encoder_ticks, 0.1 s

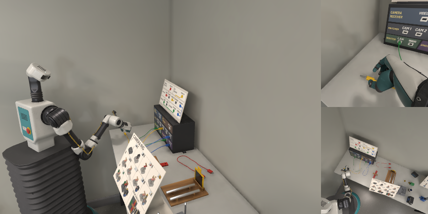R joints 21 -2 109 5 -78 42, 574 -179 52, 28 51 -82, 87 -49 0, 15, tips 15 26 124, 15 69 125, 6 43 74, -10 40 66, -22 39 60. Torso joints 317. Base. Camera -566 -1353 824, 77 54 -33, 57 -82 -2
2292,2029,3289,2105,1156,2528,15,15,26,124,15,69,125,6,43,74,-10,40,66,-22,39,60,317,0,0,2048

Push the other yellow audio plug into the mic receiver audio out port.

2300,2036,3268,2112,1164,2531,15,14,25,124,15,69,125,6,44,74,-10,40,66,-21,39,59,317,-23,7,2048
